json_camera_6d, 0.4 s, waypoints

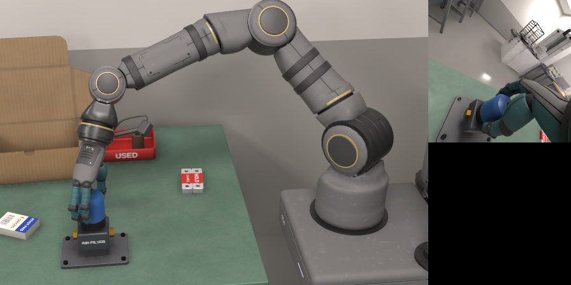R -215 115 1257, -2 87 50, -34 46 -82, 50, tips 13 8 104, 20 70 105, 5 71 105. Base. Camera 808, 1 -88 -48
{"arm": {"position": [-0.215, 0.115, 1.257], "rotation": [0.939, 0.185, -0.291, -0.344, 0.463, -0.817], "gripper": 0.050, "thumb": [0.013, 0.008, 0.104], "index": [0.020, 0.070, 0.105], "middle": [0.005, 0.071, 0.105]}, "base": [0.000, 0.000, 0.000]}

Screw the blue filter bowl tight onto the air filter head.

{"arm": {"position": [-0.216, 0.115, 1.259], "rotation": [0.892, -0.210, 0.399, 0.451, 0.432, -0.781], "gripper": 0.050, "thumb": [0.013, 0.007, 0.104], "index": [0.020, 0.071, 0.105], "middle": [0.005, 0.071, 0.105]}, "base": [0.000, 0.000, 0.000]}
